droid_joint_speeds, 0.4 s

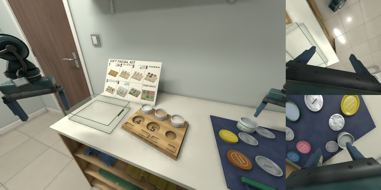R joints 95 76 -79 78 -92 105 -129, 435 -534 109, 1 0 -100, 76 65 1, 80. L joints 143 65 -125 105 -67 99 -115, 399 350 174, 0 0 -100, -50 87 0, 110. Torso joints 249. Base. Camera 120 1 402, 87 1 -49, 1 -100 0

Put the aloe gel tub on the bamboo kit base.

[0.06, -0.08, 0.06, -0.99, -0.30, 0.01, -0.23, 0.27, 0.00, 0.00, 0.00, 0.00, 0.00, 0.00, 0.00, 0.00, 0.000, 0.000, 0.000, 0.000]
